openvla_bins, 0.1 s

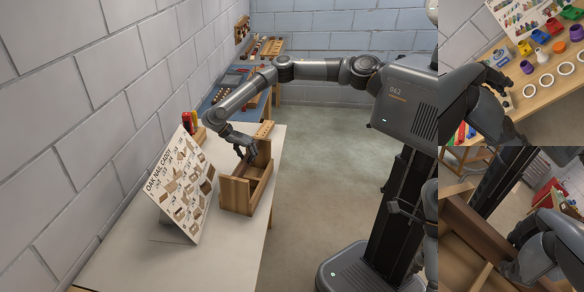R 114 44 1191, 20 83 52, 94 -1 -34, 20, tips 18 28 122, 25 67 125, 6 64 126, -14 61 121. L 449 321 639, 9 82 57, 21 -57 80, 96, tips 16 10 123, 29 -102 125, 6 -104 124, -18 -104 121. Base. Camera 892, -8 -82 -57

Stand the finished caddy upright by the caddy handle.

128 128 128 128 128 128 105 128 124 128 128 134 128 128 134 127 128 134 128 128 128 128 128 128 128 255 128 128 128 128 128 128 128 128 128 128 128 128 128 128 128
